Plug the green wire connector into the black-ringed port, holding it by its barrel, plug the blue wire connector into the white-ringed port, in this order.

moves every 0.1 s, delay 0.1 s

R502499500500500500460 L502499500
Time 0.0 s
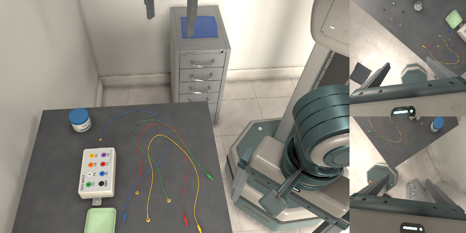C551 R497623435500600500419500559128e504539518 L544627299500600500419500559128e629571308

R502500501500500500460
R502503501500500500460
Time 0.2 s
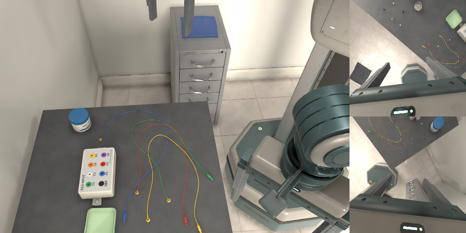C551 R497623435500600500419500559110e504540518 L544627299500600500419500559128e629571308

R501509501500500500460
R501515500500500500462
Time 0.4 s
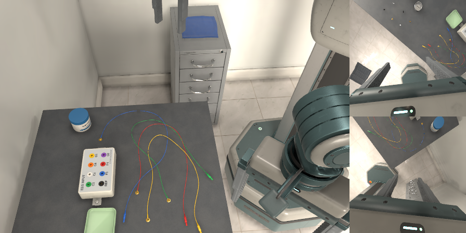C551 R497624435500600500419500559055e504540518 L544627299500600500419500559128e629571308

R501523500
R501531500499500500500
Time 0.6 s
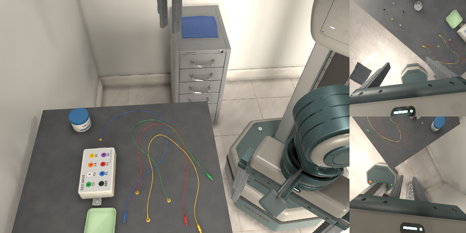C551 R497626435500600500419500559032e503541518 L544627299500600500419500559128e629571308

R502538501497502498500
R502543501494505496500
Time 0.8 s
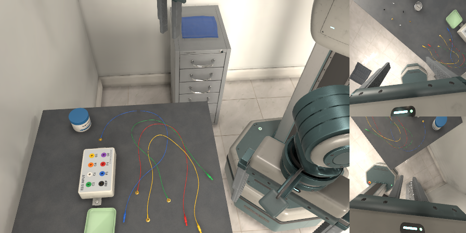C551 R497631435500600500419500559032e502542517 L544627299500600500419500559128e628571308

R502546501492510493500
R501548501489515491500
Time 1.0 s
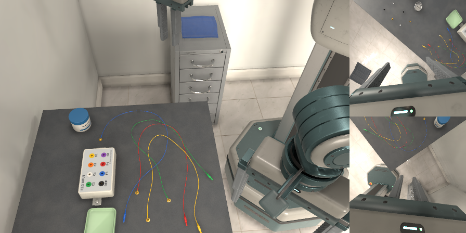C551 R497638435503600497421504561032e500547519 L544628299500600500419500559128e628571308

R502548497488521487500
R505549491486527484500
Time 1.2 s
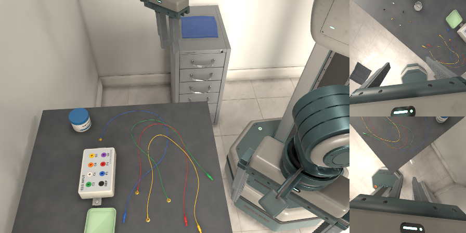C551 R497646435508599491427512567032e498555522 L544627299500600500419500559128e628571308

R509549480486532480500
R513549468487536476500 L502499500
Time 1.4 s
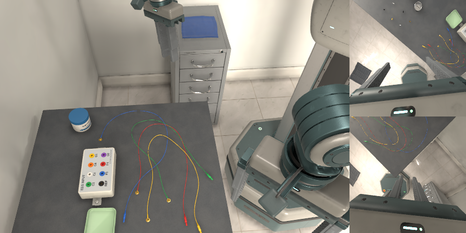C551 R497654434515597482439524576032e498565527 L544627299500600500419500559128e629571308

R516545457489536474500
R518539449491535473500
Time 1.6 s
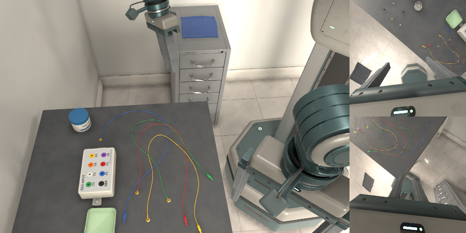C551 R499662428523593472458536584032e497572528 L544627299500600500419500559128e629571308

R520533444493532473500e494608491
R523527436494532470500
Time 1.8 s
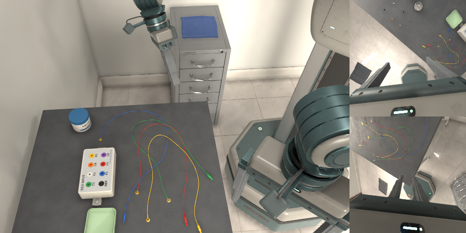C551 R502668420530588462481544588032e495585528 L544627299500600500419500559128e629571308

R526522428495532467500
R528516421496532463500
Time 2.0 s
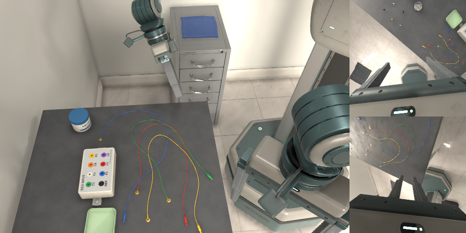C551 R504672414535583456497548588032e494602526 L544627299500600500419500559128e629571308

R529510418497531461500
R529505418498529459500
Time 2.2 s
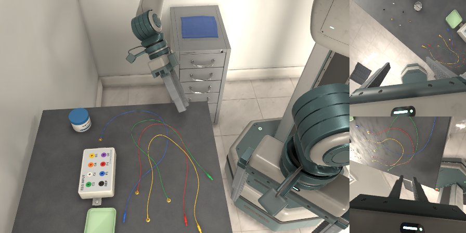C551 R509675399544572446528546584032e495619521 L544627299500600500420500559128e628571308

R529501418499527458500
R528501421500523460500
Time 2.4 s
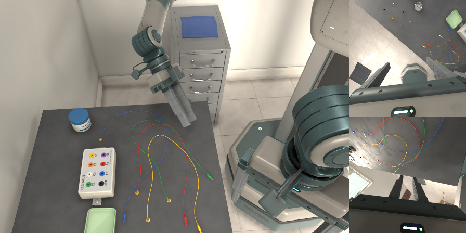C551 R514676386549561438550538578032e496633513 L544627299500600500419500559128e629571308

R526504425501519463500
R523508435502515469500
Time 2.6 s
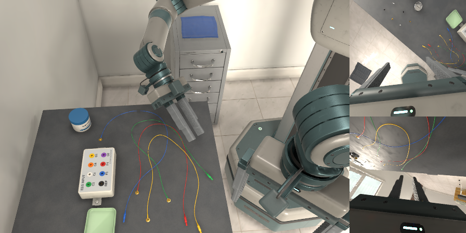C551 R518677373554550432566525571032e499643505 L544627299500600500419500559128e629571308

R519512446502511475500
R514514461501508482500
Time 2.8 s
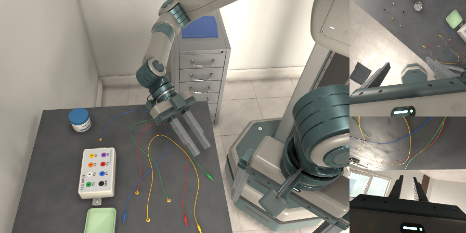C551 R522678363556541429575511566032e501652496 L544627299500600500419500559128e629571308

R509515474501505488500
R505512486
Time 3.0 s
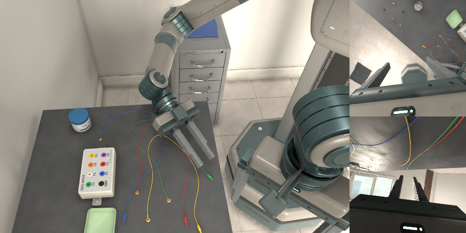C551 R524680356558536427578503563032e504657490 L544627299500600500419500559128e629571308

R503509494
hold
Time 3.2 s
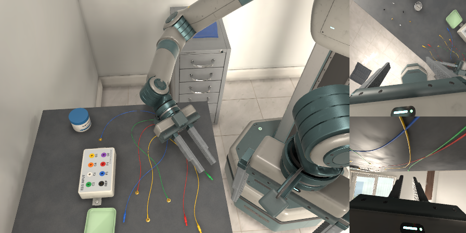C551 R525683354558534426579500562032e506660487 L544627299500600500419500559128e629571308

hold
hold
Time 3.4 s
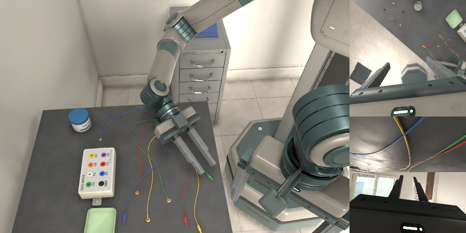C551 R525684354558534426579500561032e506661487 L544627299500600500419500559128e628571308

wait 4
R502498501
hold
hold
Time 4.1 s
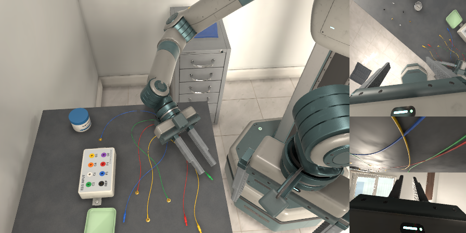C551 R525684354558535426579500561032e506661487 L544627299500600500419500559128e628571308

hold
R502499500500500500484
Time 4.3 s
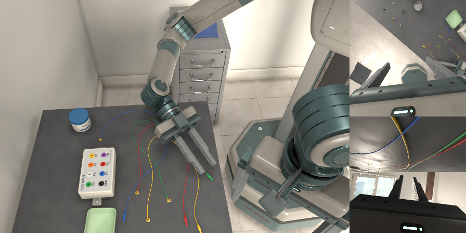C551 R525683354558535426579500561032e506661487 L544627299500600500419500559128e628571308

R503500499
R504501499
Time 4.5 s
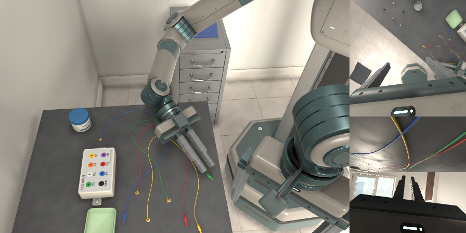C551 R525683354558535426579500561016e506661487 L544627299500600500419500559128e628571308

R504502498500499500500
R503503497
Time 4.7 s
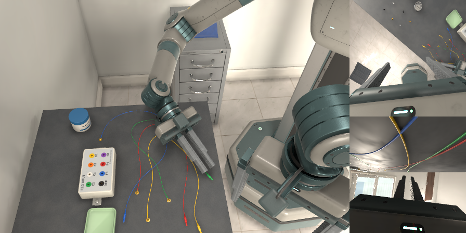C551 R526684354558534426579500561016e506661487 L544627299500600500419500559128e628571308

R503504497
R503505497
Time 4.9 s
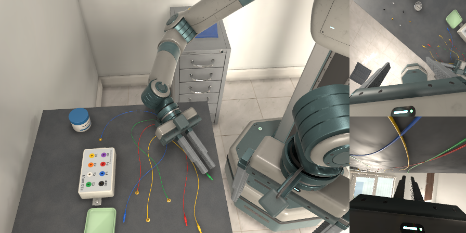C551 R526684354558534426579500562016e507661487 L544627299500600500419500559128e628571308

R503505498
R502505499
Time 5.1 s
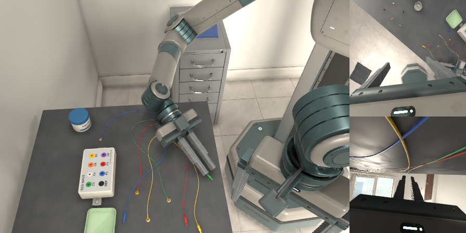C551 R526685353558534426578499562016e507662486 L544627299500600500419500559128e628571308

R501505500
R501505500
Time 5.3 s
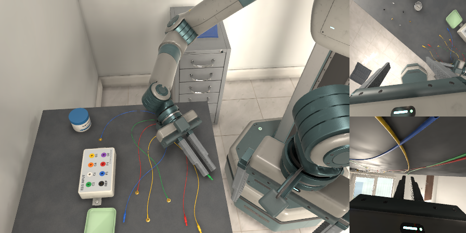C551 R527686353558534426578499562016e507662485 L544627299500600500419500559128e628571308

R501505500
R501505500
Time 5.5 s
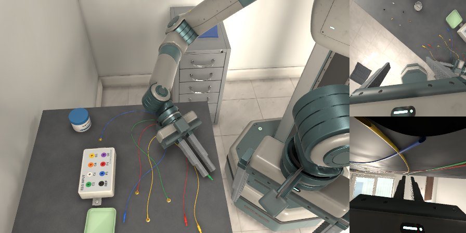C551 R526687353558534426578500562016e508663485 L544627299500600500419500559128e628571308

R501505500
R501505500
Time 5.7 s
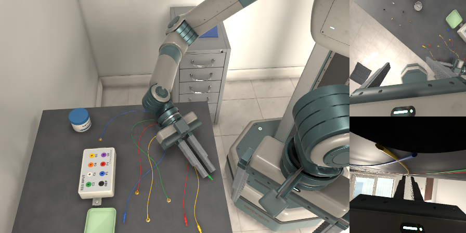C551 R526688353558534426578500562016e508663485 L544627299500600500419500559128e628571308

R501504500
R501499500
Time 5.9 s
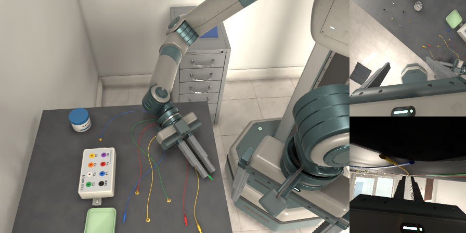C551 R526688353558534426578500562016e508663485 L544627299500600500419500559128e628571308

hold
hold
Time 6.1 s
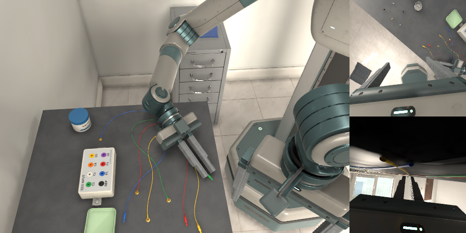C551 R526688353558534426578500562016e508664485 L544627299500600500419500559128e628571308

hold
hold
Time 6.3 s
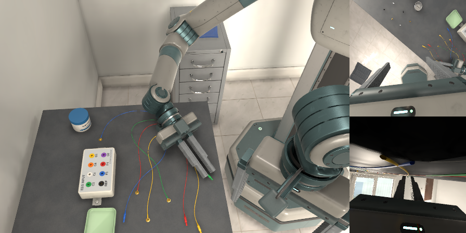C551 R526688353558534426578499562016e508664485 L544628299500600500419500559128e628571308

hold
R501499500500500500484
hold
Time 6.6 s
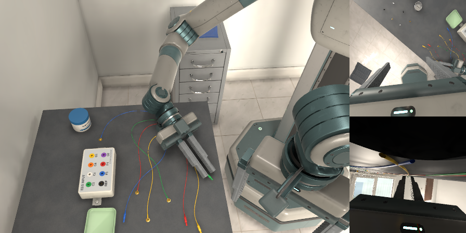C551 R526688353558534426578500562016e508663485 L544627299500600500419500559128e628571308

hold
hold
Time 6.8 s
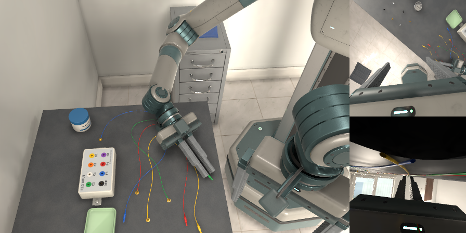C551 R526688353558534426578500562011e508663485 L544627299500600500419500559128e628571308

hold
hold
hold
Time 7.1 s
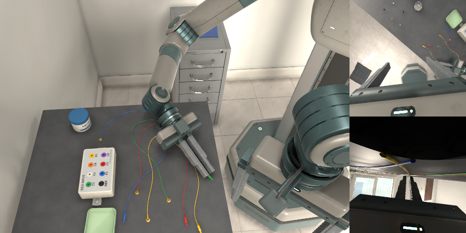C551 R526688353558534426578499562009e508663485 L544627299500600500419500559128e628571308

hold
hold
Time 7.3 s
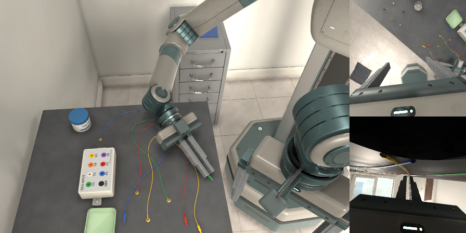C551 R526688353558534426578499562007e508663485 L544627299500600500419500559128e628571308

hold
hold
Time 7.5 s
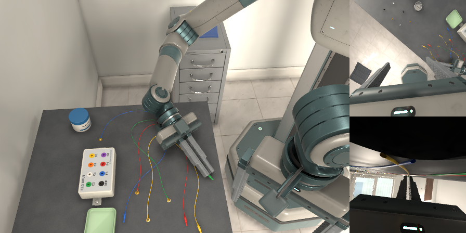C551 R526688353558534426578499562007e508663485 L544627299500600500419500559128e628571308

hold
hold
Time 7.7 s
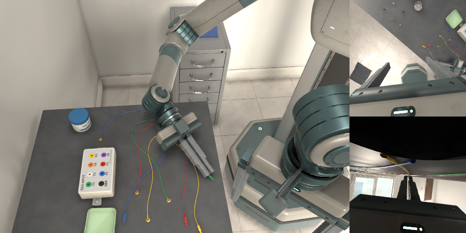C551 R526688353558534426578499562005e508663485 L544627299500600500419500559128e628571308

hold
R502495500
R502491500
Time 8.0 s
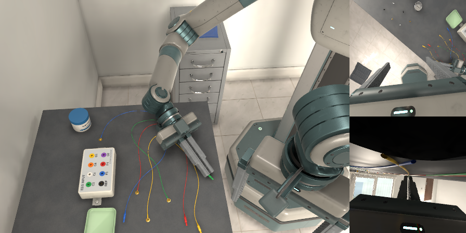C551 R526688353558534426579499562004e508663485 L544627299500600500419500559128e628571308

R502481500
R501470500500500502500
R496459500501500507500
R489448499503500515500
R475442497508499530500
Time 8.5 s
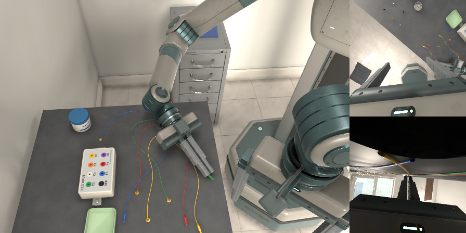C551 R526688353558534426579499562004e508663485 L544627299500600500419500559128e628571308

R457437494513497547500
R454493496521493552500
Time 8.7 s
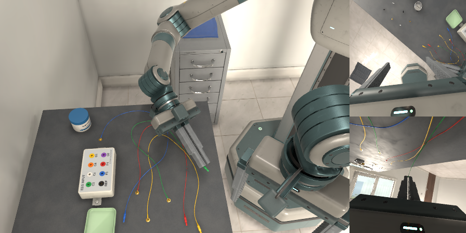C551 R522674352552541426579509561004e501654486 L544627299501600500419500559128e628571308

R438492491521490557500
R429493490524485558500
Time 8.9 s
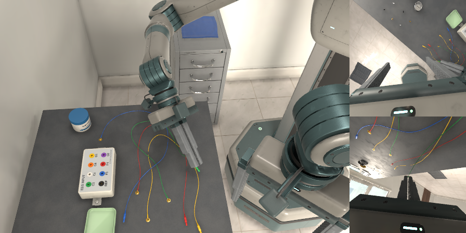C551 R514673351538566435570526567004e494646480 L544627299500600500419500559128e629571308

R425495490526481557500
R423496491527476552500
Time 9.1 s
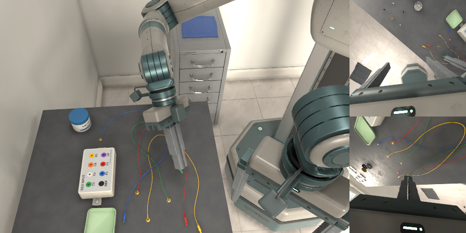C551 R506673349524578443558535573004e489638471 L544628299500600500419500559128e628571308

R423497491528473547500
R423499491529470541500
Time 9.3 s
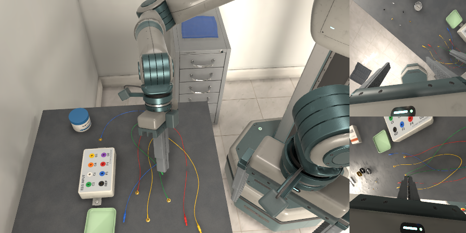C551 R491672347501591459533538586004e487631460 L544627299500600500419500559128e628571308

R424501492529468535500
R429504493526468528500
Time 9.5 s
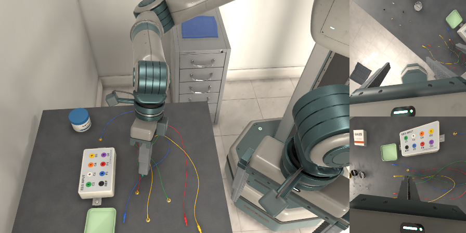C551 R478672345486595472511530595004e486625450 L544627299500600500419500559128e629571308

R435505494523470522500
R450506496518475515500
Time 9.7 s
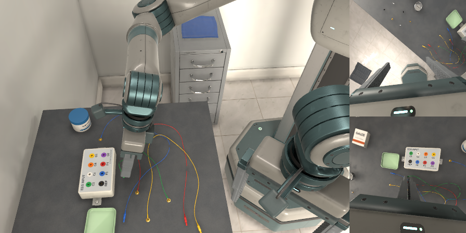C551 R467673344475595482491516598004e486620442 L544627299500600500419500559128e629571308

R465506497513482509500
R481505499507489505500
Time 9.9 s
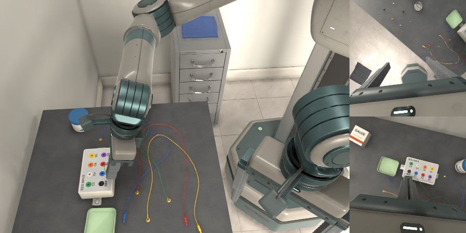C551 R458673343469594488477505597004e487617437 L544627299500600500419500559128e629571308

R492504499
hold
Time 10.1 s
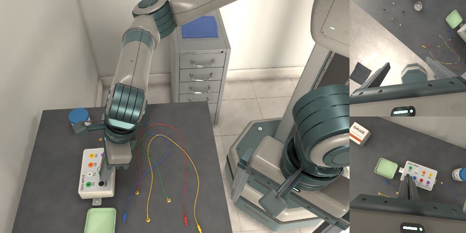C551 R455674343468594490471501596004e487616435 L544627299500600500419500559128e629571308

hold
hold
